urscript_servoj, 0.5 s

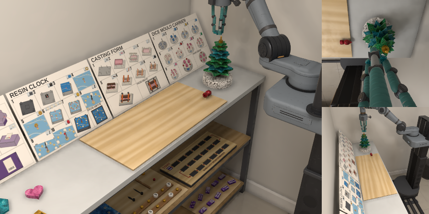R joints 3 26 44 49 -34 106 -107, 616 -234 312, 0 0 -100, 70 -72 0, 32. Torso joints 901. Base. Camera -409 1508 1075, 53 -67 -52, -78 -63 1
servoj([0.0566, 0.4589, 0.7653, 0.8470, -0.5870, 1.8486, -1.8740])
rq_move(191)
set_torso([0.901])
set_base([0.000, 0.000, 0.0000])

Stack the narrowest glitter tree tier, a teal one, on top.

servoj([0.1233, 0.4341, 0.8375, 0.7948, -0.5690, 1.8199, -1.9014])
rq_move(203)
set_base([0.000, 0.000, -0.0001])
